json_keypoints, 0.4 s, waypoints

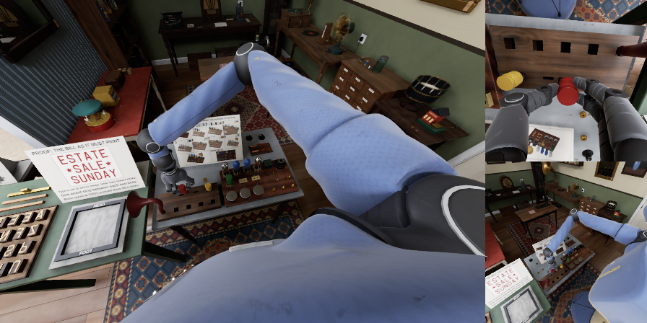R 592 140 116, 1 0 -100, 12 99 0, 22, tips 0 -23 176, 15 21 178, -15 22 178. Base. Head -20 54. Camera 126 -26 898, 54 -20 -82, -34 -94 0
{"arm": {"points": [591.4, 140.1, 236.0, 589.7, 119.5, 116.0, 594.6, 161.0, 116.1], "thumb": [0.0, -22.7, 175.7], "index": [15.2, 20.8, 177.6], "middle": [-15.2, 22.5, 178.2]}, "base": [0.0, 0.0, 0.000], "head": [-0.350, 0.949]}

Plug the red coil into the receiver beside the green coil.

{"arm": {"points": [587.0, 32.3, 300.6, 585.6, 18.7, 180.7, 588.8, 45.5, 180.6], "thumb": [0.0, 9.3, 159.7], "index": [15.2, -4.2, 166.6], "middle": [-15.2, -5.0, 166.7]}, "base": [0.1, 0.0, 0.000]}
